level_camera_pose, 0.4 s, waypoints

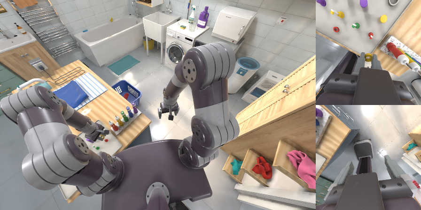R 64 625 329, 0 100 0, 98 0 21, 94. L -376 730 214, 0 100 -1, 34 1 94, 22. Base. Camera 896, 0 84 54, 100 0 0
R516656332500600500598500521094 L406683304500600499534501594022 B500500500

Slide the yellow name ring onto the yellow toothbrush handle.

L418670331500600499534500594019
